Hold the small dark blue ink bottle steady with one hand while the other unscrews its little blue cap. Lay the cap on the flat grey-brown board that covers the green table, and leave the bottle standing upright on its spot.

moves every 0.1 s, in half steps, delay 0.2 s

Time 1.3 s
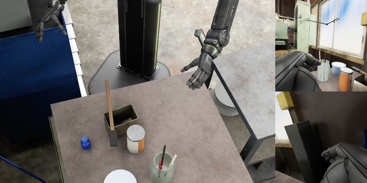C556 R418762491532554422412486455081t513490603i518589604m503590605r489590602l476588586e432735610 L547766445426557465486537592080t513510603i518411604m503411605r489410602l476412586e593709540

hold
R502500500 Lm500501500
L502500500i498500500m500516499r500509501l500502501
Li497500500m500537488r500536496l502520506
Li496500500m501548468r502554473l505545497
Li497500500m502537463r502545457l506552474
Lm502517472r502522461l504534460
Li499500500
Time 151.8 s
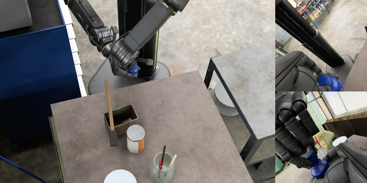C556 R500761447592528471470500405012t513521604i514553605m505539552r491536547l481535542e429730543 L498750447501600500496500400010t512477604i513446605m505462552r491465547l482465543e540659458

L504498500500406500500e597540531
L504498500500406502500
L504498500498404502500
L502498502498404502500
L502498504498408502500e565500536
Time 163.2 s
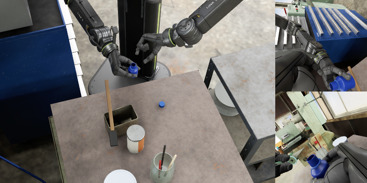C556 R500761446592528471470500405012t513521604i514553605m505539551r491536547l481535542e429730542 L504745452444570456562500422021t513484604i513438605m505463562r492466555l482467550e592673489

L500500502
hold
hold
hold
L492508498t500499500i500501500
L484516491t500496500i500504500m500500499
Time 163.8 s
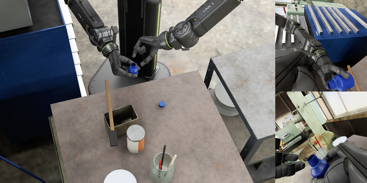C556 R500761447592528471470500405012t513521604i514553605m505539551r491536547l481535542e429730542 L503747451443569455562500422021t513484604i513438605m505463562r492466555l482467550e590674487

L480522489500502500500t500498500i500501500m500501500
L480522489t500497500i500502500e479510477
L484516491t500493499i500507499m500500499r500500499l500500499
L490510494t500499500i500501500m500499500r500499500l500500501
L494506498t500494499i500506499m500500499r500500499l501500500
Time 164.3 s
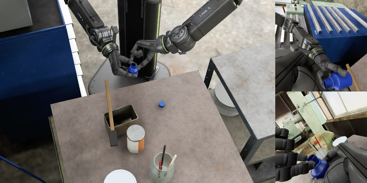C556 R500761447592528471470500405012t513521604i514553605m505539551r491536547l481535542e429730542 L500750449443570456562501421017t513482604i513440605m505464562r492466555l482467550e587677484

Lt500502500i500498500m500500501r500500501l500500501
hold
Lt500500501i500500501
Lt500497501i500503501
Lt500496500
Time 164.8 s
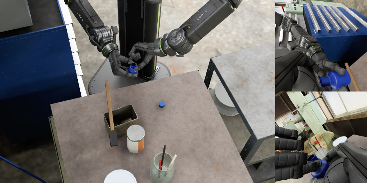C556 R500761447592528471470500405012t513521604i514553605m505539551r491536547l481535542e429730542 L498752448443569456562501421012t513478604i513443605m505464562r492466555l482467550e586677482

Lt500494500i500505500
Lt500496500i500506500
Lt500499500i500506500
Lt500498499i500502499
Lt500491497i501507497m500500499r500500499l500500499
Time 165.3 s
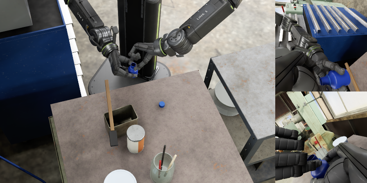C556 R500761447592528471470500405012t513521604i514553605m505539551r491536547l481535542e429730542 L498752448443569456562500421007t513475605i513447606m505463562r492466556l482467550e586677482

Lt501485495i502511495m500500497r500500497l501500498
Lt501482495i502515495
Lm500500497l501500498
Lt502484495m500500497r500500498l501500498
Lr500500498
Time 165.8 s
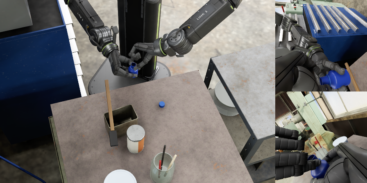C556 R500761447592528471470500405012t513521604i514553605m505539552r491536547l481535542e429730542 L498752448443569456562500421005t512474604i513449605m505463560r492466554l482467549e586677482

Lt502487496i502512496m500500497r500500498l500500498
Lt501491497i501508497r500500498l500500498
Lt501493498i501506498m500500497r500500498
Ll500499499
R498498502t500508498i500495499m500500501 Lr500499499l500499499
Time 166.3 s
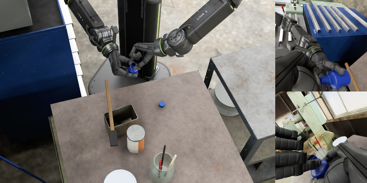C556 R500761447592528471470500405012t513521604i514553605m505539552r491536547l481535542e429730543 L498752448443569456562500421005t512474605i513449605m506463556r492466551l482467546e586677482

R496498504t499500500i500499500
R494496504t500499500i500501500
R490496506t500499500i500502500
R486496506t500499500i500502500
R484496507t500498500i500503500
R480494509t500492500i500509500m500500502r500500501l500500502
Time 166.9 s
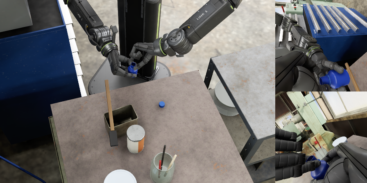C556 R499760447592528471470500405016t513519605i514555605m505539552r491536547l481535542e428730543 L498752448443569456562501421005t513474604i513448605m506463554r492466549l482466544e586677482

R476492511t500487499i499517499m500498506r500498505l500499502
R470490513t500488500i499519499m500499505r500499504l501498505
R466486513t500493500i499510500m500500505r500498506l501499503
R470488511i500502500m500500505r500500503l501499505
R480494509
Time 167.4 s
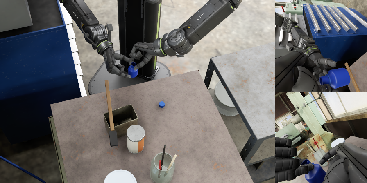C556 R494759448592528471470500405035t513508604i513572605m505537557r491535550l481534545e423730545 L498752448443569456562501421005t513474604i513448605m506463554r492466549l482466544e586677482

Ri500498500m500499503r500500502
Rr500499502
Rr500500501
Rr500499501
R498496504 L502498500
R478486513500508500500 L502496488
